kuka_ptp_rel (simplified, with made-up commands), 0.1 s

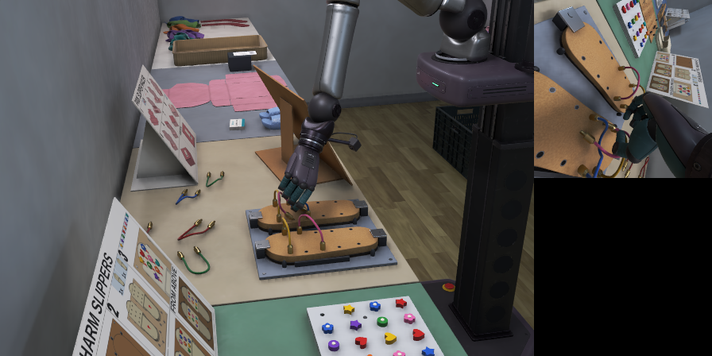R joints -11 63 14 99 -24 -16 -56, 555 234 76, 46 -19 -87, 14 98 -14, 12, tips 17 28 107, 17 66 108, 7 44 74, -10 40 66, -22 39 59. Torso joints 826. Base. Camera 737 1403 689, -10 -90 -42, -99 13 -4

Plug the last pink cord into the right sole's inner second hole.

PTP_REL {A1 1.12, A2 1.35, A3 0.75, A4 -0.68, A5 -2.04, A6 -0.36, A7 -0.72}
